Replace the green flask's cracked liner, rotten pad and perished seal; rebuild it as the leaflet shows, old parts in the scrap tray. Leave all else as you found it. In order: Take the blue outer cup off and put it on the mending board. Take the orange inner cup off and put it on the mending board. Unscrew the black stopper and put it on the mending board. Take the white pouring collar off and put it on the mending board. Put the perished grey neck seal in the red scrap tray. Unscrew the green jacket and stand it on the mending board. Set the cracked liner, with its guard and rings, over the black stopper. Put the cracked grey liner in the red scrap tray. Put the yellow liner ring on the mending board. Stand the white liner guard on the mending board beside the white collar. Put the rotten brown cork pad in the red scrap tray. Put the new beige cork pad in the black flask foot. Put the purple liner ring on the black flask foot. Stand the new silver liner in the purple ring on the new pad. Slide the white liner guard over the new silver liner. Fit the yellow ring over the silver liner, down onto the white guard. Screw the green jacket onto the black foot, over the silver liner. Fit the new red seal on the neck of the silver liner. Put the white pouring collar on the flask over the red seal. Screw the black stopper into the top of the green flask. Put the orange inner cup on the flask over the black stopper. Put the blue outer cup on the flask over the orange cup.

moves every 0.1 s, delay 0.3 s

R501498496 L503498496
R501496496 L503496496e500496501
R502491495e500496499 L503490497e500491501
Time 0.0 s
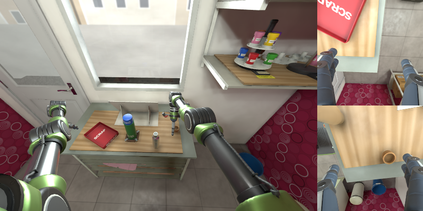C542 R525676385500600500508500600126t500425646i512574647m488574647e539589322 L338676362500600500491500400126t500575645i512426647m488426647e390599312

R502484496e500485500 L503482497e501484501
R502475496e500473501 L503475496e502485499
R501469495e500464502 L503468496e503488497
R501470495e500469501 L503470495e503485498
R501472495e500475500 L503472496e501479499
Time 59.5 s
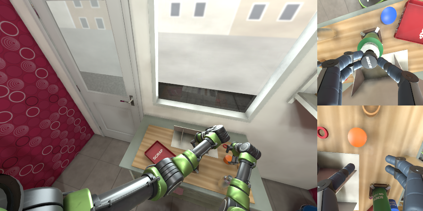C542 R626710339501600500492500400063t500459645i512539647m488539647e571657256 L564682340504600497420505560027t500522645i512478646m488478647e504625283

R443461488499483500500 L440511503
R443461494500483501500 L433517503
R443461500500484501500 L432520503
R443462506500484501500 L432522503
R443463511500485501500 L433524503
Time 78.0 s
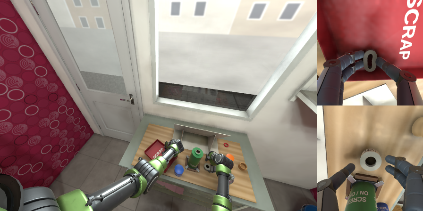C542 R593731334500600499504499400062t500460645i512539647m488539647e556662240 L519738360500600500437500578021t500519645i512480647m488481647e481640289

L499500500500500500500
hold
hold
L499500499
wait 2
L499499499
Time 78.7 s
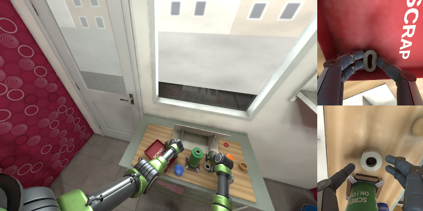C542 R593731334500600499504499400062t500460645i512539647m488539647e556662240 L519738360500600500437500578021t500519645i512480647m488481647e481640288

hold
hold
hold
hold
hold
hold
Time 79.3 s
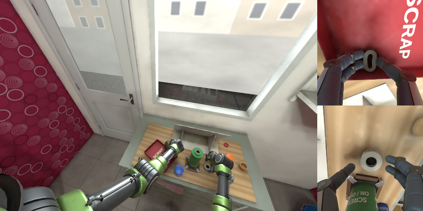C542 R593731334500600499504499400062t500460645i512539647m488539647e556662239 L519738360500600500437500578022t500519646i512480647m488481647e481640288

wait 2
L498502497t500502500i500498500m500498500
L497505496t500516502i500485502m500485502
Lt500530501i500471501m500471501
L497504496t500534500i500470501m500467500
L497499497t500531498i500468498m500467498
L498490497t500520497i500473497m500473497
L498475498t500506499i500478496m500484497
L500459498500502499500t500498500i500496499m500497499
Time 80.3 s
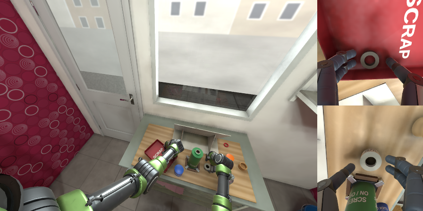C542 R593731334500600499504499400062t500460645i512539647m488539647e556662240 L519738360500600500437500578071t500547647i512460648m488458648e481640289

L502451496499508499500i500505501m500504501
L506448495498514498500i500508502m500507502
L511451495497519498500i500506501m500505501
L514456494496521498500
L517462493496522499500
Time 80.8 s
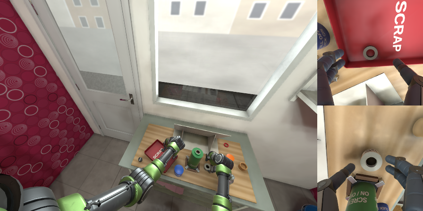C542 R593731333500600499504499400062t500460645i512539647m488539647e556662239 L519725359501600499441501581098t500556645i512441646m488442646e475647281

L519467492496523499500m500501500
L521470491496523499500
L522472491496523498500
L522474491496522498500
L522475491496522499500
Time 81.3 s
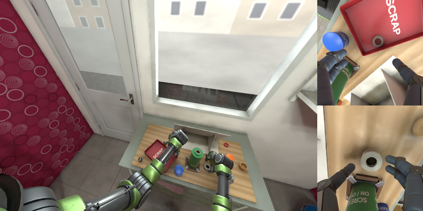C542 R593731334500600499504499400062t500460645i512539647m488539647e556662239 L526708356502600493469507595093t500556645i512445646m488445647e473649278

L523477490496523500500
L525477490496523500500
L526479489496523500500
L526479489496522500500
L526479489496522500500
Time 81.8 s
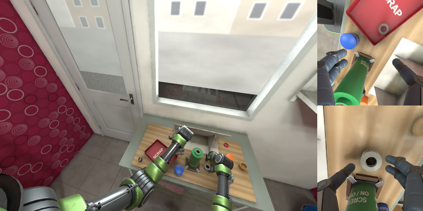C542 R593731334500600499504499400062t500460645i512539647m488539647e556662239 L536697352499599487503513599093t500556645i512445646m488446647e477647279

L527479489496522501500
L529479488496522501500
L531480487496522501500
L534481485496522501500
L536483485496521502500
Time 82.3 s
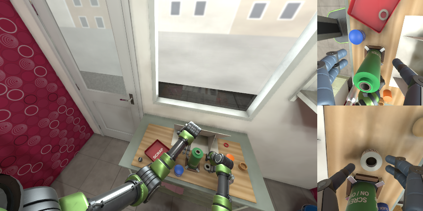C542 R593731334500600499504499400062t500460645i512539647m488539647e556662239 L548688348493598482535519592093t500556645i512445646m488446647e483643281

L533490486497517502500
L526499489498513501500
L516514492499508500500
L507526496499505500500
L502532497
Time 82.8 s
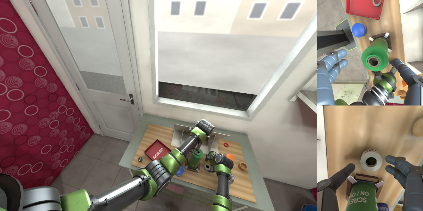C542 R593731334500600499504499400062t500460645i512539647m488539647e555662239 L562682342484597480559525576093t500556645i512445646m488446647e493634285

L499531498
L499525499
L499519499
L499511499
hold
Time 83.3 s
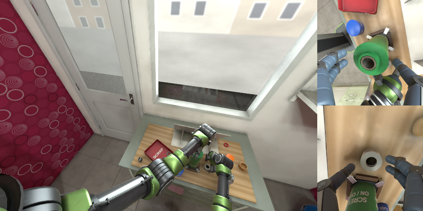C542 R592731334500600499504499400062t500460645i512539647m488539647e555662239 L565693341482596480564527572093t500556645i512445646m488446647e496632285

hold
hold
hold
R500491499
R503482499
R512470500
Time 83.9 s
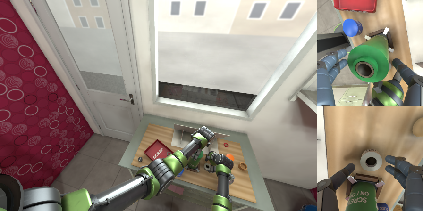C542 R592731334500600499504499400062t500460645i512539647m488539647e555662239 L565697341483596480564526572093t500556645i512445646m488446647e496632285

R522460500500501500500
R534454501
R543452501500502500500
R549455501
R551459501
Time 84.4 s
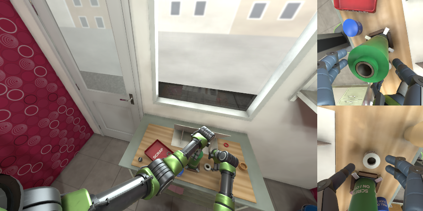C542 R598721334500600499503499400062t500460645i512539647m488539647e556662240 L565697341483596480564526572093t500556645i512445646m488446647e496632285

R545469501500501500500
R538480501
R525494500500501499500
R514503499
R505506499
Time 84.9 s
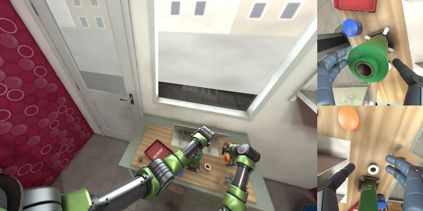C542 R618704335499600500501500400062t500460645i512539647m488539647e564660248 L565697341483596480564526572093t500556645i512445646m488446647e496632285

hold
hold
hold
Lt500495500i500505500m500504500
Lt500487500i500513500m500512500
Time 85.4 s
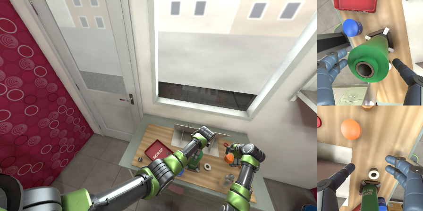C542 R623705335500600500501500400062t500460645i512539647m488539647e568659251 L565697341483596480564526572093t500556645i512445646m488446647e496632285

Li500513500m500512500
Lt500489500i500512500m500512500
Lt500492500i500506500m500506500
L499499499500498500500t500478497i500516499m500516499
L499499500500493500500t500465492i500526496m500526496
L498499500500486500500t500464491i500528496m500527496
L497498500500476500500t500463490i500531494m500531494
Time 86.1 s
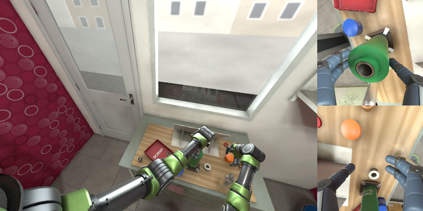C542 R623705335500600500501500400062t500460645i512539647m488539647e568659251 L565697341483596480564526572074t500546645i512455646m488455647e496632285

L497498500500465500500t500464491
L496498499500453500500t500465491m500531495
L497499499500444501500t500467492i500528495m500530495
L497499499500436501500t500469493i500526496m500529495
L497499499500432501500t500470494i500525496m500528496
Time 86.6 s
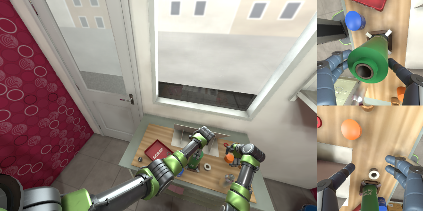C542 R623705335500600500501500400062t500460645i512539647m488539647e568659251 L565697341490597476541526588070t500542644i512457646m488454647e496632285

L497499499500430500500t500471494m500527496
L497499499499430500500
L498498499499430500500
L498498499499430500500t500472495i500524497m500526496
L498498499500429500500
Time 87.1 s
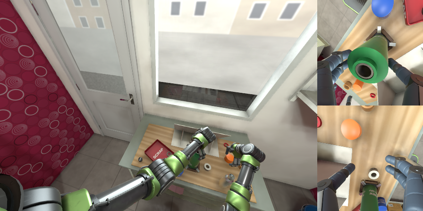C542 R623705335500600500501500400062t500460645i512539647m488539647e568659252 L564697341513597478453526585070t500542644i512456646m488454647e497631285

L498499499500429500500
L499499500499430500500
L499499500499430499500m500527496
L498499500500430499500
L498499500500429499500
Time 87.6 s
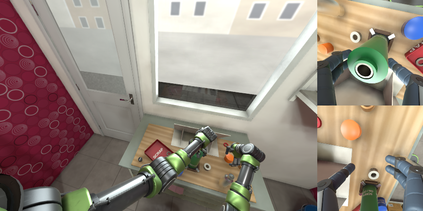C542 R623705335500600500501500400062t500460645i512539647m488539647e568659252 L564697340525597500403525504070t500542644i512456646m488454647e499629286

L498499501500429499500
L498499501500429499500
L499499502500429499500
L498499501500429499500t500470494i500524496
L498499501501429499500
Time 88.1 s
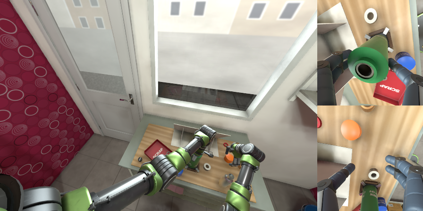C542 R623705335500600500501500400062t500460645i512539647m488539647e567659252 L564697339514597522446526420070t500543645i512457646m488455647e499627288

L498499501501430499500
L497499501501430500500
L497499501501430500500
L497499501501429500500
L497499500501430500500
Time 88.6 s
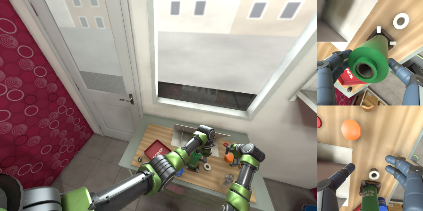C542 R622705335500600500501500400062t500460645i512539647m488539647e567659251 L565696340489597523541525412070t500543645i512457646m488455647e497628287

L497499500501432501500
L497499500501436501500
L497499500501444501500
L498499500501452501500
L498499499501463501500
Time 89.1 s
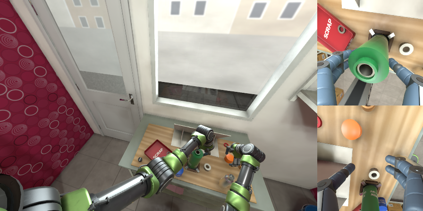C542 R623705334500600500501500400062t500460645i512539647m488539647e567659251 L565696340475597502596525489070t500544645i512458646m488456647e495631286

L499499499501472501500
L499499498501484501500
L499499498500492501500
hold
hold
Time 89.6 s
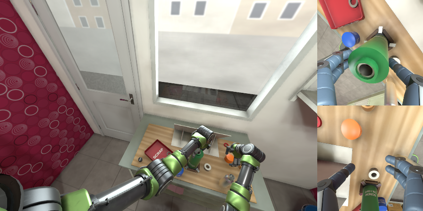C542 R623705335500600500501500400062t500460645i512539647m488539647e568659251 L565696341478597488585525546070t500544645i512458646m488456647e495633285

hold
Lt500485498i500512499m500513499
Lt500501500i500500501m500500501
Lt500501500i500499500m500498500
L500499498500502501500t500502500i500497500m500497500
L500500497500512500500t500503500i500497500m500497500
L500500497500525500500t500508501i500492500m500493500
L500499497500544500500t500510501i500491500m500493500
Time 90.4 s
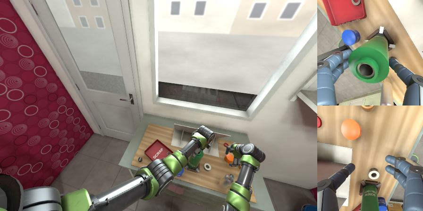C542 R623705335500600500501500400062t500460645i512539647m488539647e568659251 L565696341478597487583526549074t500546644i512456647m488454647e495632285

L499499497500558500500t500506501i500493500m500496500
L499499496500568500500i500497500m500499499
L499499496500571500500
L499499496500572499500
L498499497499572499500
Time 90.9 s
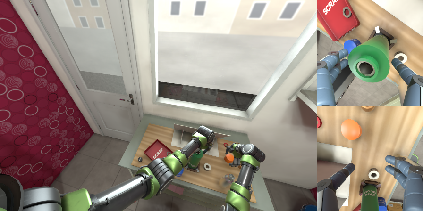C542 R623705335500600500501500400062t500460645i512539647m488539647e568659251 L565696340474596497596527510091t500555645i512447647m488447647e496632285

L497499497499573499500
L496499498499573500500
L496499498500572500500
L496499498500572500500
L496499498500572500500
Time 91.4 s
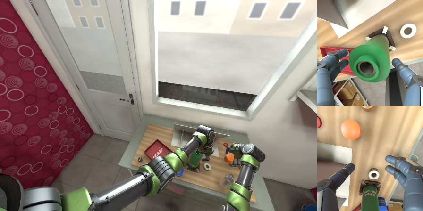C542 R623705335500600500501500400062t500460645i512539647m488539647e568659251 L565696340485596522555526421091t500555646i512446647m488447646e497630287

L496499499499572501500
L496498500499572501500
L497499500500572501500
L497499501500572500500
L498499501500573500500
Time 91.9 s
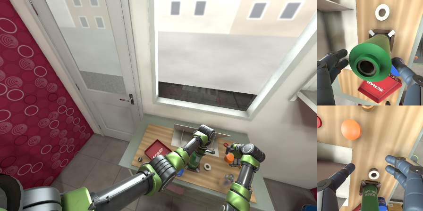C542 R623705335500600500501500400062t500460645i512539647m488539647e568659251 L565696340512596524457527414091t500555646i512446647m488447646e498628287

L498499501500573501500
L498499501500573501500
L499499501500572501500
L499499501500572500500
L500499501501572500500
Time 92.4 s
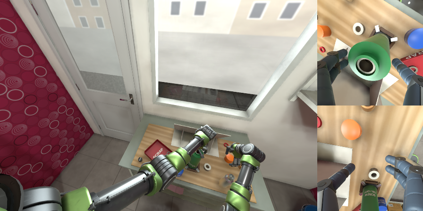C542 R623705335500600500501500400062t500460645i512539647m488539647e568659251 L564696341527596501404527496091t500555646i512446647m488447646e499627287

L500499500501572500500
L501499500501572500500
L502499499501572500500
L502499499501573500500
L501499499501571500500
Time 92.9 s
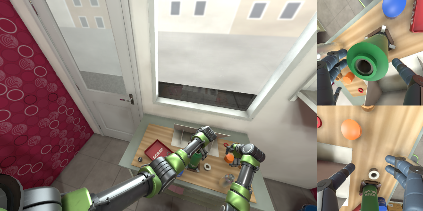C542 R623705335500600500501500400062t500460645i512539647m488539647e568659251 L565696341514596477450527582091t500555646i512446647m488447646e498629286

L501499499501560499500
L500499500500547499500
L499499499500528499500
L499499499500514500500
hold
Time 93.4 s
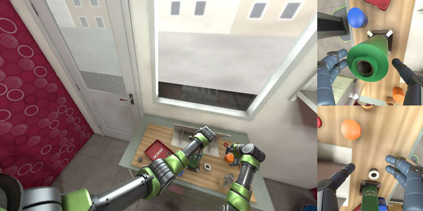C542 R623705335500600500501500400062t500460645i512539647m488539647e568659251 L565696341487596477545526585091t500555646i512446647m488447646e497631285

hold
hold
hold
hold
hold
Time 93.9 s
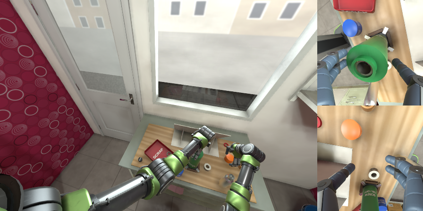C542 R623705335500600500501500400062t500460645i512539647m488539647e568659251 L566696341482596481565526571091t500555646i512446647m488447646e496631285

L498498498
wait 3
Lt500496500i500504500m500505500
Lt500488500i500511500m500513500
Li500512500
Lt500489500i500512500m500506500
Lt500496500i500502500m500504500
L499499500500497499500t500482498i500512499m500515499
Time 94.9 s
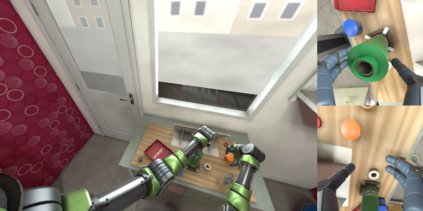C542 R623705335500600500501500400062t500460645i512539647m488539647e568659251 L566696341482596481565526571084t500551646i512450647m488451646e496632285

L498499500500488500500t500469493i500523497m500526496
L498499500500475500500t500466492i500526496m500529496
L496499500500457500500t500464490i500530495m500533494
L496499500500442500500i500531495
L495498499500432500500t500466491i500530495m500532494
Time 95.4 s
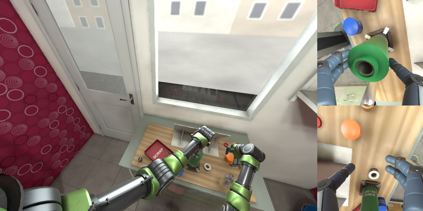C542 R623705335500600500501500400062t500460645i512539647m488539647e568659251 L565696341484597479560526576071t500544645i512455647m488455646e496632285

L495498499500428501500t500466492
L495498499500427501500
L496498498500427501500t500467492i500528495m500530494
L496498498500428500500
L497498497500428500500
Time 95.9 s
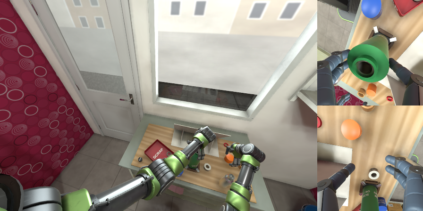C542 R623705335500600500501500400062t500460645i512539647m488539647e568659251 L565696341506596474479526594071t500543645i512455647m488456646e497631285

L497498497500428500500
L498498497500427500500t500468493i500527496m500529495
L498498496500427500500
L499498496499428500500
L499498496499428499500
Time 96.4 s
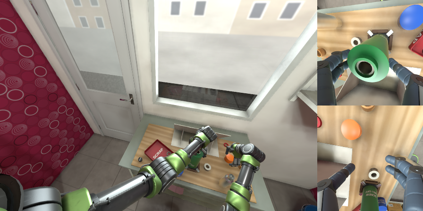C542 R623705335500600500501500400062t500460645i512539647m488539647e568659251 L564696340525597493407526527071t500543645i512455647m488456646e498629286

L500498497500428499500
L501498497500427499500
L502498498500427499500
L502498498500427498500
L502498499500427498500
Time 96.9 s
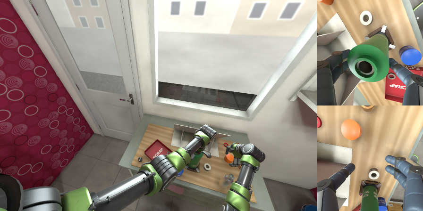C542 R623705335500600500501500400062t500460645i512539647m488539647e568659251 L564696340518597519431526432071t500544645i512456647m488456646e499627287

L503498500500427498500
L503498501501427499500
L502498501501427499500
L502498502502427499500
L501498503502427499500
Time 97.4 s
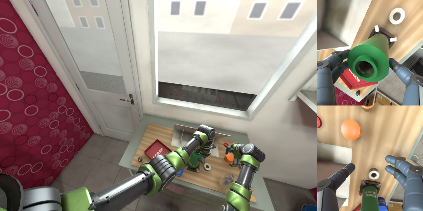C542 R623705335500600500501500400062t500460645i512539647m488539647e568659251 L565696339492597524526526407071t500544645i512456647m488456646e498628287

L501498503502427499500
L500497503502427499500
L500496503502429500500
L500496503502439500500
L500495502502452500500i500525496m500527495
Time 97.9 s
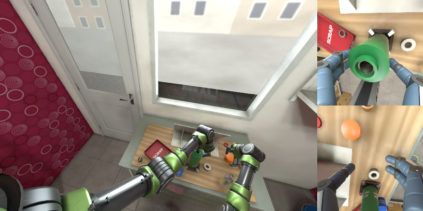C542 R623705335500600500501500400062t500460645i512539647m488539647e567659251 L565695340474597504594526478071t500544645i512456647m488456646e496630286

L500495501502471500500
hold
L500495500501495500500
Lt500468494
hold
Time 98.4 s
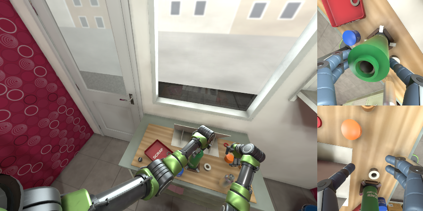C542 R623705335500600500501500400062t500460645i512539647m488539647e567659251 L565695340478597487584526547071t500544645i512456647m488456646e495632284

hold
L498499498
hold
hold
hold
hold
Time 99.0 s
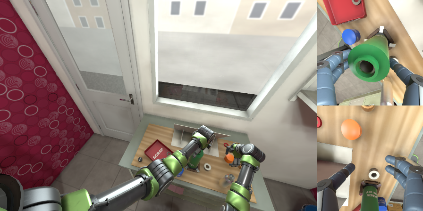C542 R623705335500600500501500400062t500460645i512539647m488539647e568659251 L565695340478597487583525549071t500544645i512456647m488457646e495632284

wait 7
L499497500t500474496i500520497m500521497
L499495500t500490500i500508500m500508500
Lt500501500i500499500m500499500
L500495500500502501500t500502500i500498500m500498500
L500497499500512500500t500502500i500497500m500497500
L500498498500526500500t500503500i500496500m500496500
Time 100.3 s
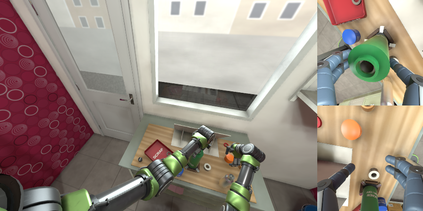C542 R623705335500600500501500400062t500460645i512539647m488539647e568659251 L565695340478597487583526549072t500546645i512456647m488456646e495633284

L499501496500545500500t500508500i500492500m500492500
L498502496500559501500t500507500m500492500
L498502496500569500500i500496500m500495500
L498501496500572500500m500499500
L498500496500574499500
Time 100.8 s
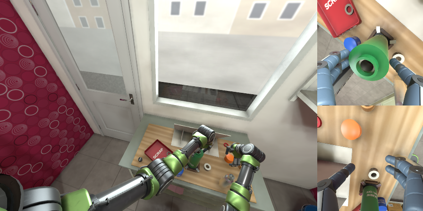C542 R623705335500600500501500400062t500460645i512539647m488539647e568659251 L566694340474597495595526518085t500551645i512449647m488449647e496632285

L498499496499574499500
L497499497499574500500
L497499497499572500500
L496499498499561500500
L497499498499548500500
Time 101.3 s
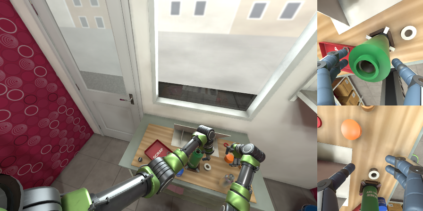C542 R623705335500600500501500400062t500460645i512539647m488539647e568659251 L565695340483596521561526425091t500554645i512446647m488446647e496631286

L498499498500529500500
L498499498500514500500
hold
hold
hold
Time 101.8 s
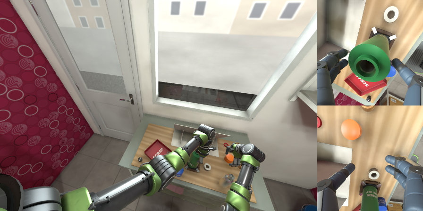C542 R623705335500600500501500400062t500460645i512539647m488539647e568659251 L565695339502597526494526404091t500554645i512446647m488446647e498628287

Lt500495500i500503499m500504500
Lt500487500i500511499m500512500
L499499499t500487500i500511500m500512500
Lt500494500i500511500m500511500
Lt500491500i500506500m500505500
L499499499500498500500t500477497i500515499m500515499
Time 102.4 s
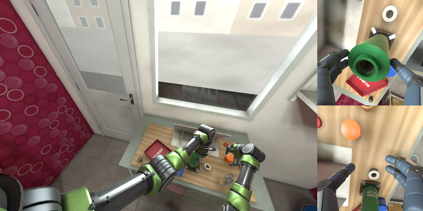C542 R623705335500600500501500400062t500460645i512539647m488539647e568659251 L565695339502597526492526404078t500547645i512452646m488453647e498628287

L499499499500488500500t500464492i500524497m500525497
L500499499501474500500t500464491i500526496m500526496
L501498500501456500500t500462490i500530495m500530495
L501498501501440500500t500464491
L501498502501431499500i500529495
L501498502501427499500t500465491i500528495m500529495
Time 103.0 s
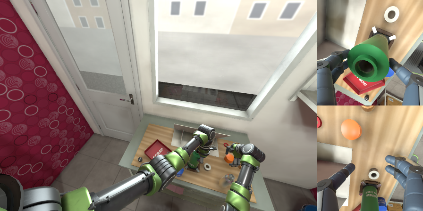C542 R623705335500600500501500400062t500460645i512539647m488539647e568659251 L565695339498597526504526403071t500543645i512456646m488455647e498628287

L501498502501426500500
L500497503501425500500
L499497503501425500500
L499496503502427500500t500466492i500527496m500528496
L498495502502438500500
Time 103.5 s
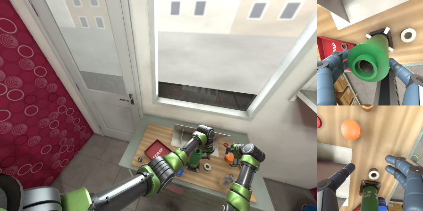C542 R623705335500600500501500400062t500460645i512539647m488539647e568659251 L565695340478597513581526448071t500543645i512456646m488455647e496630287

L498494502502452500500
L499495501501471500500
hold
L499495500500495501500
hold
